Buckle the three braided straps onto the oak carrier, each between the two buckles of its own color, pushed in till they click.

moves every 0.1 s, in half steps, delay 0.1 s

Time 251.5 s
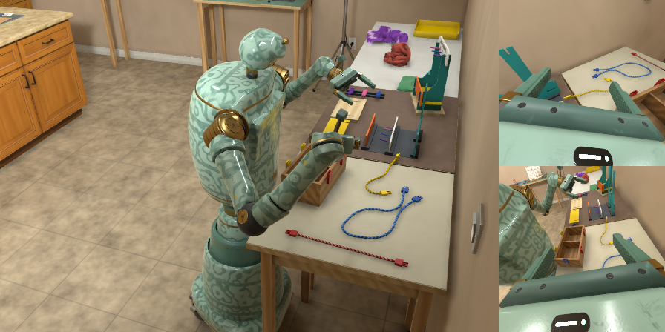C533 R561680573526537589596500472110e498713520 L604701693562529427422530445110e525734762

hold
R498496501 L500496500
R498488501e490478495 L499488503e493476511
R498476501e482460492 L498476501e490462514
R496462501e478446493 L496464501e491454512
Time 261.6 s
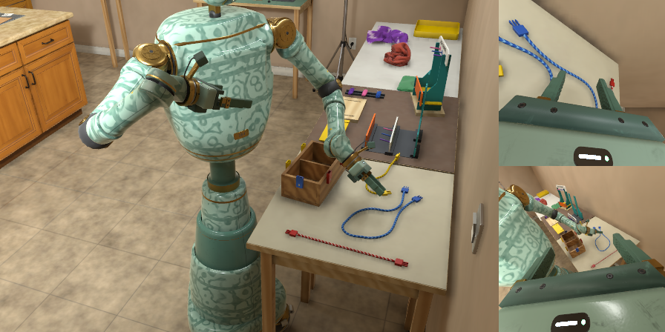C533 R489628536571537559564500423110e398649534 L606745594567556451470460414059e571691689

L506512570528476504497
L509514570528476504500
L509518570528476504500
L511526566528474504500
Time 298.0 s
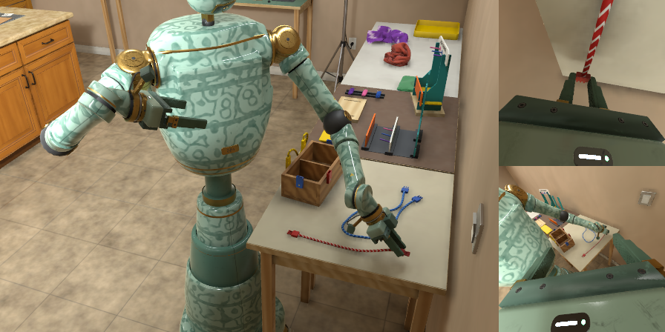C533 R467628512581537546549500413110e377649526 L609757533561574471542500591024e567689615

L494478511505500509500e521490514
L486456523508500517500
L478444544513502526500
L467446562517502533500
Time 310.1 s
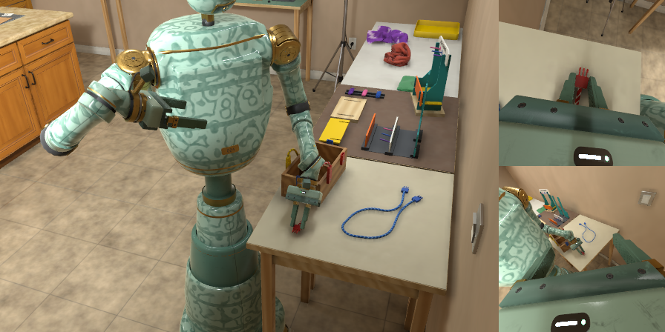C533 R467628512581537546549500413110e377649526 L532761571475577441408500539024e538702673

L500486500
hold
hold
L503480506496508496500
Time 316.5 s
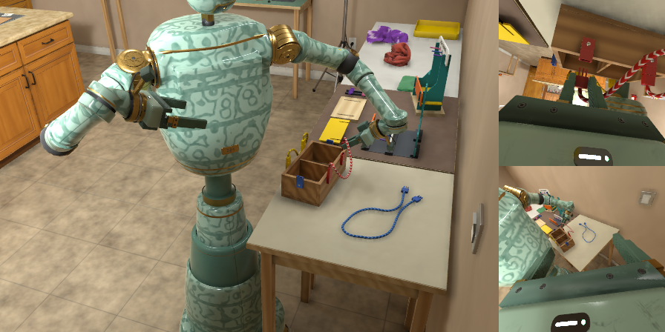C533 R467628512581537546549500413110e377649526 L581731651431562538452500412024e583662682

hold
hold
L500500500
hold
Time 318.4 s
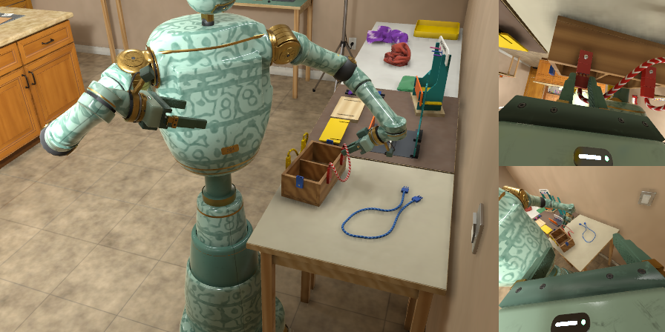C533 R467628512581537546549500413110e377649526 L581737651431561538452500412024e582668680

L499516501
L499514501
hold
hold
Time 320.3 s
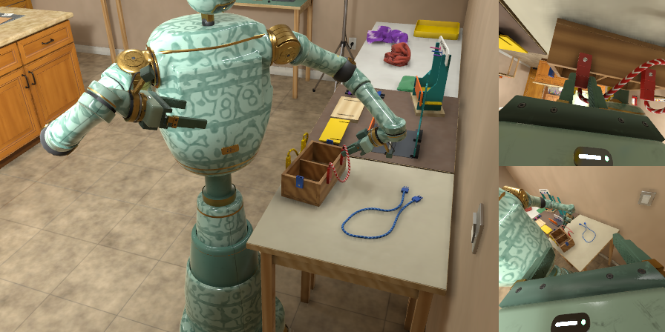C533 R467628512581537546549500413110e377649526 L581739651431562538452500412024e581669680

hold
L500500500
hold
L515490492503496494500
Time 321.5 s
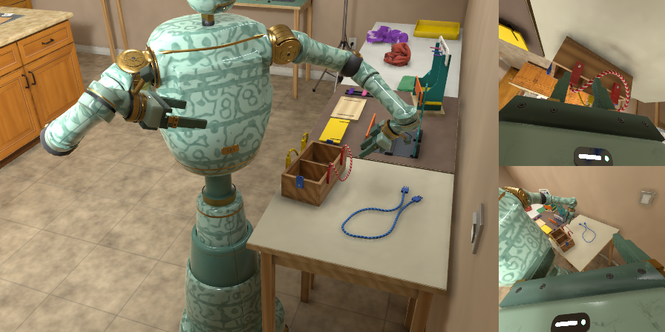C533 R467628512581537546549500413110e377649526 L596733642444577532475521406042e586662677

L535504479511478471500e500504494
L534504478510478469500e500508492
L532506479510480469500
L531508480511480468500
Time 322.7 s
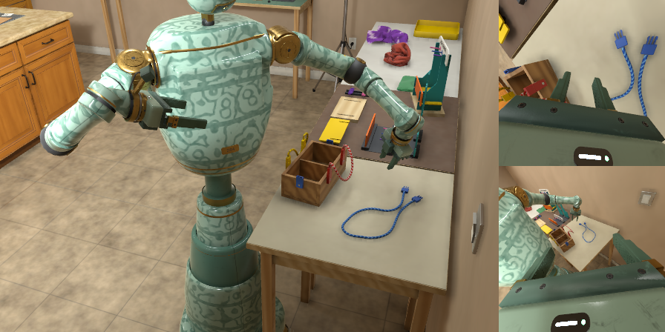C533 R467628512581537546549500413110e377649526 L616738629487592537540539417042e588666668

L526516484511480468500
L525516486511480468500
L523516487511480471500
L523518487511480471500
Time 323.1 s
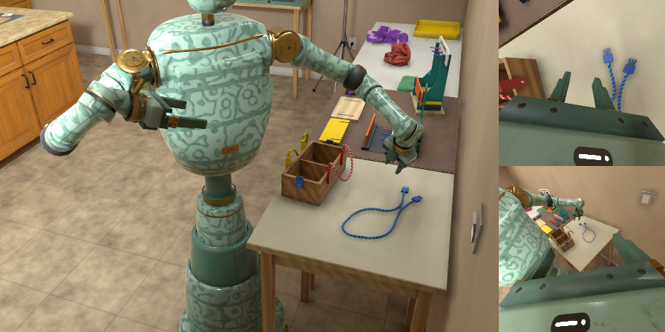C533 R467628512581538546549500413110e377649526 L622741626501590544560535428042e588670662

L523518487511480468500
L523520487511480468500
L522522488511478468500
L520524490511478471500
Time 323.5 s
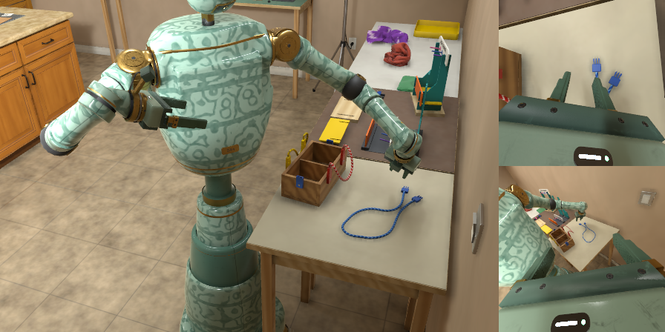C533 R467628512581538546549500413110e377649526 L627745624512585552577525441042e586676654

L522524491511480471500
L522528494511480468500
L519530497511480468500
L513530499510484475500
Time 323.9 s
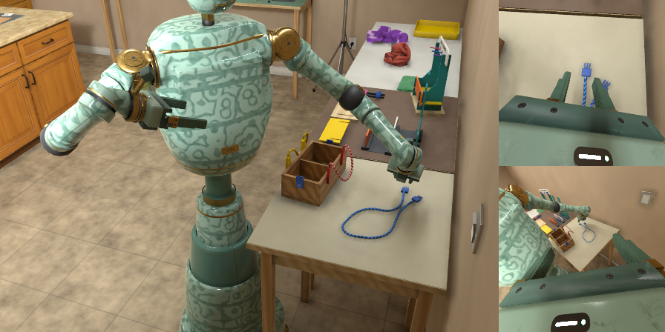C533 R467628512581538546549500413110e377649526 L632751622521576561589511456042e583681643

L508526503506488483500
L504518504503494489500
hold
hold
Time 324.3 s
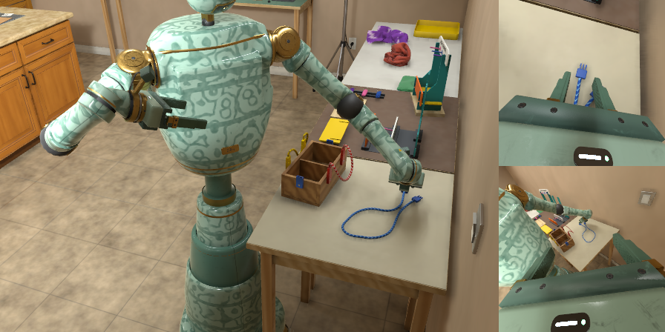C533 R467628512581537546549500413110e377649526 L634756622525570567594501465042e580683634

hold
hold
L506514516499508501496
L514528530499514501500
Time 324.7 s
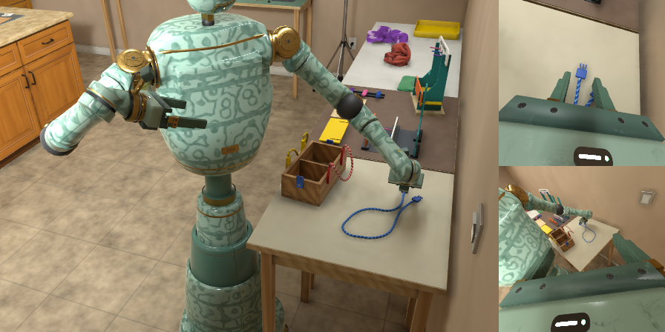C533 R467628512581537546549500413110e377649526 L634756622526570567593500464042e580683634

L515538538497512500500
L513538532497508500500
L509532522
L505522509
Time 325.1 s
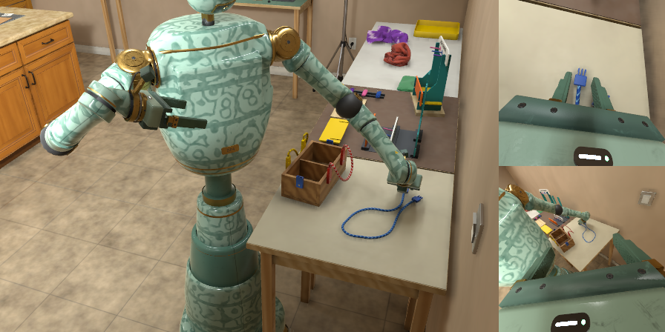C533 R467628512581537546549500413110e377649526 L637763628530570564590500457038e580684637

L503512503
hold
hold
hold
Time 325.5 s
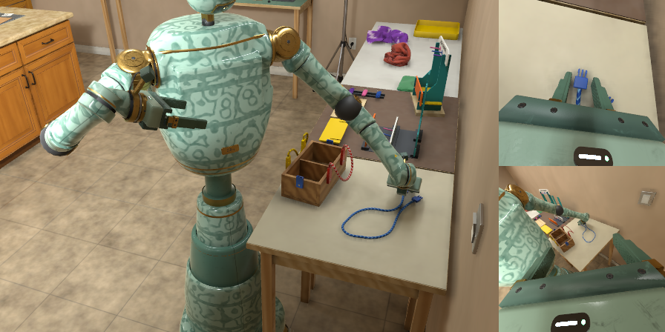C533 R467628512581537546549500413110e377649526 L637766629530571564590500457038e579685635

L499500501
L499500501500500500462
hold
hold
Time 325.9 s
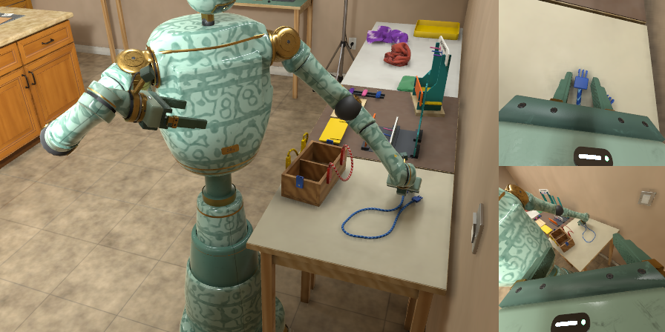C533 R467628512581537546549500413110e377649526 L637766630530571564590500457024e579685635

hold
L500492500
L500478500
L500462500
L500450503
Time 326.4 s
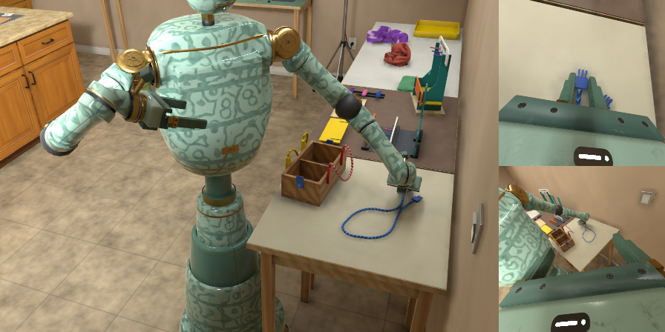C533 R467628512581537546549500413110e377649526 L637764629531571564590500457024e580684637

L500452503
hold
L500494500
hold
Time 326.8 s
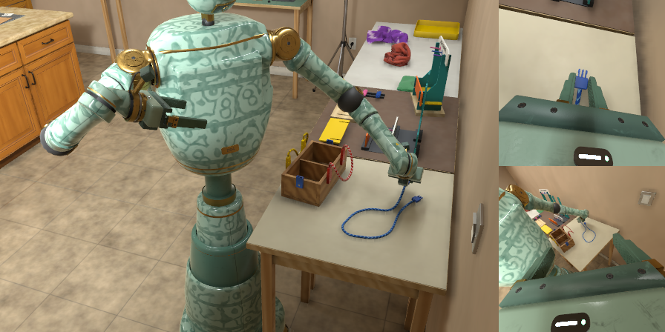C533 R467628512581537546549500413110e377649526 L637756630531571564590500457024e582682644

hold
hold
L496486504493500504500
L491470508483500508500
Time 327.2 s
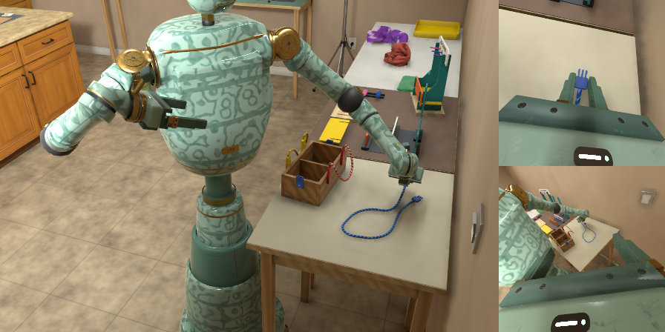C533 R467628512581537546549500413110e377649526 L637756629530571564590500457024e582682644

L484462515474500513500
L478462520467500517500
L473464524465500518500
L471466524464500519500
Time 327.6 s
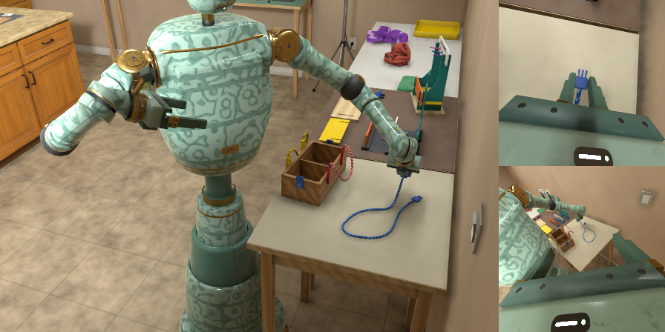C533 R467628512581537546549500413110e377649526 L634750632525582551590500456024e586674660

L469470525464500519500
L469470525465502518500
L472474520469502517500e539348510
L473480511474504516500e546328453
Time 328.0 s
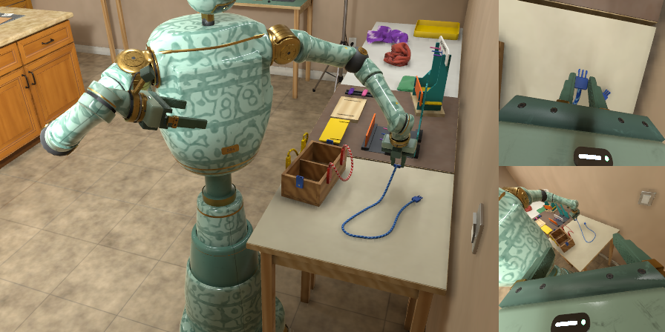C533 R467628512581537546549500413110e377649526 L628744637514595529590500456024e590654675

L476482509475502514500e536348427
L471480516472500514500e514386450
L466476525468500515500
L463474534465502518500
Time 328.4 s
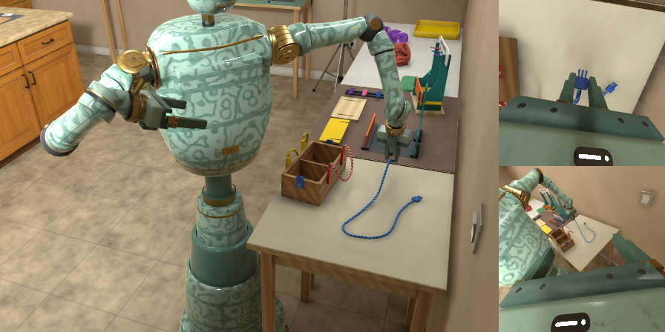C533 R467628512581537546549500413110e377649526 L622740640504599511589501454024e597624666

L463474536464502517500
L463478534465502515500
L460480534467502517500
L460482528469502517500
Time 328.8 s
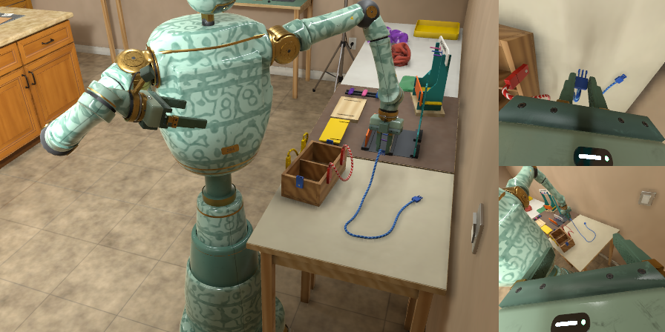C533 R467628512581537546549500413110e377649526 L614735647493599486589500454024e593616673

L468484524474502513500
L473486524478502512500
L471486524478500512500
L463486528475500512500
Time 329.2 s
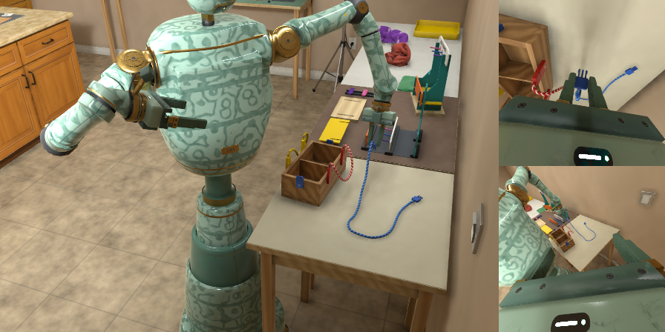C533 R467628512581537546549500413110e377649526 L607732652483593468588500453024e587617686

L457484533472502514500
L450482540469502517500
L440480547468502518500e405564583
L427482556468500515500e396562576
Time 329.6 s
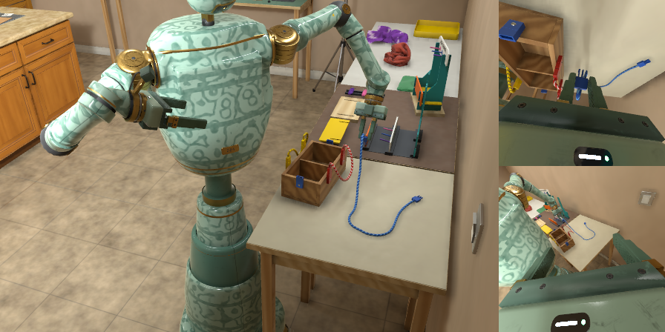C533 R467628512581537546549500413110e377649526 L599729659474583451588499453024e573625703

L416482563474500513500e392550563
L413488568485502508500e391532550
L415498567e403516536
L435512551499500501500e438510521
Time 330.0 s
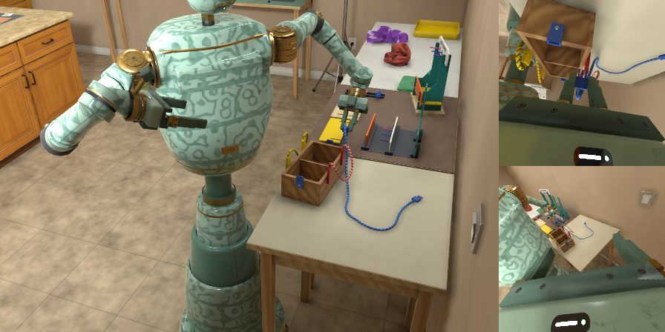C533 R467628512581537546549500413110e377649526 L582725671467570437588498453024e551635717

L460522533
L485520516
L495510507
hold
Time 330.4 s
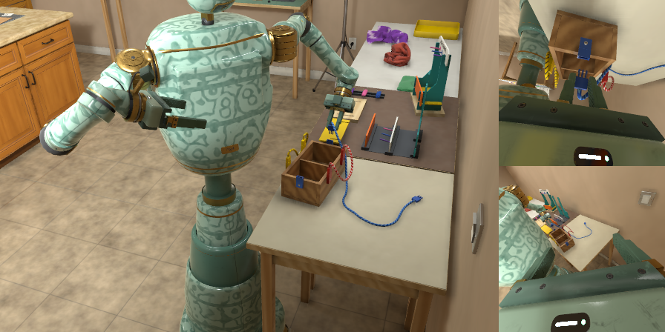C533 R467628512581537546549500413110e377649526 L572729679467569436588498453024e542638719

hold
hold
hold
hold
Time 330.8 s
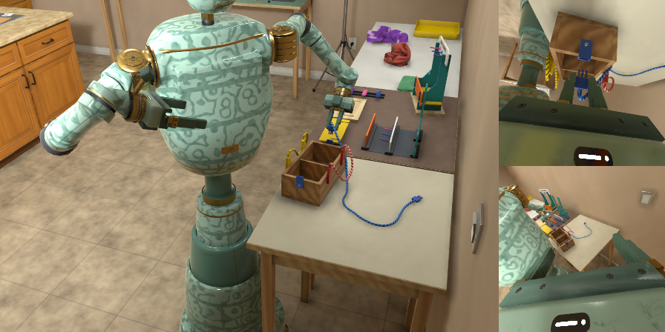C533 R467628512581537546549500413110e377649526 L572729679467570436588498453024e542638719

hold
L499512499
L496524496501500501500
L499526496
L499518499
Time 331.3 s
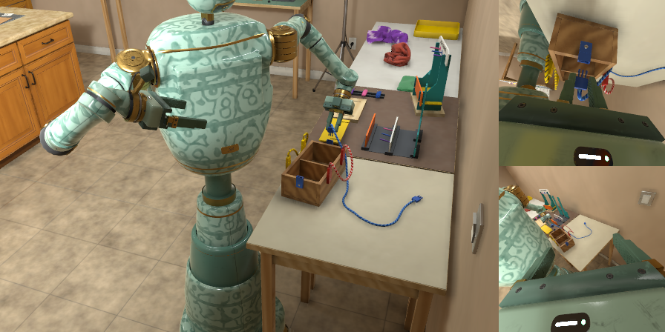C533 R467628512581537546549500413110e377649526 L572731678467569436588499453024e542640719

hold
hold
hold
L500500500
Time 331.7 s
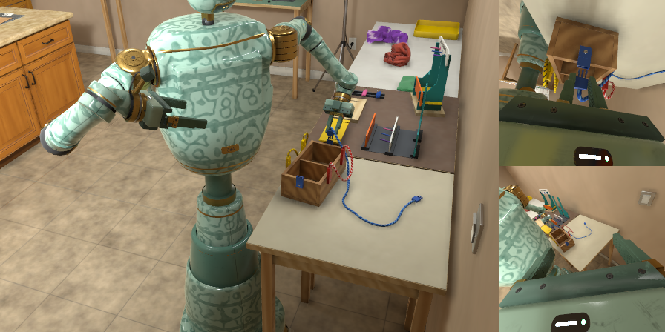C533 R467628512581537546549500413110e377649526 L572734678467570437588499453024e543641719

hold
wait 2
L500502500
L499506499500502500500
L499508499
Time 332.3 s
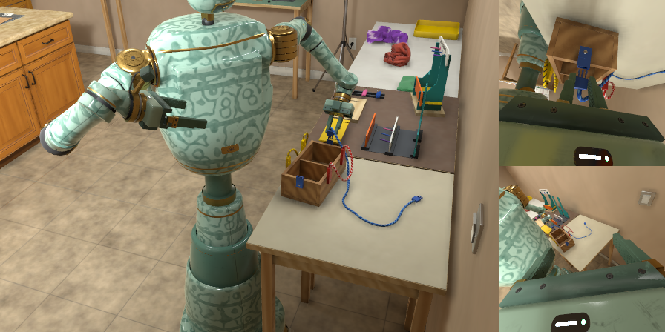C533 R467628512581537546549500413110e377649526 L572734678467570437588499453024e543642719

L499510499
L500510500
L500510500
L500508500
